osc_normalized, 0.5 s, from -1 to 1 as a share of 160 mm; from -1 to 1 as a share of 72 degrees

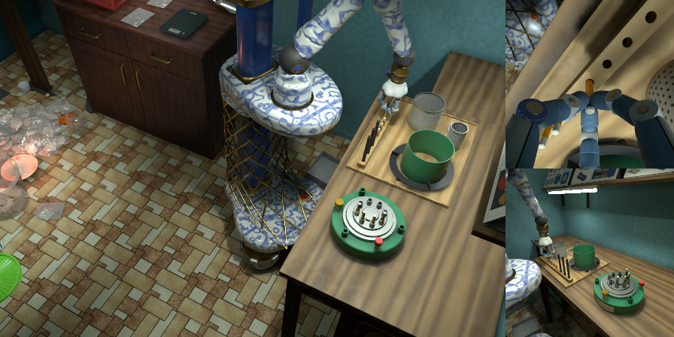R 276 320 84, 0 0 -100, 85 53 0, 3, tips 0 -9 146, 8 5 146, -9 5 146. Base. Camera 1014 -939 1340, -51 40 -76, 62 78 0

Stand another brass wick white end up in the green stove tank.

[0.339, -0.292, 0.421, 0.000, 0.000, 0.000, 1.00, 0.000, 0.000, 0.000, 0.000, 0.000, 0.000, 0.000, 0.000, 0.000, 0.000, 0.000, 0.000]
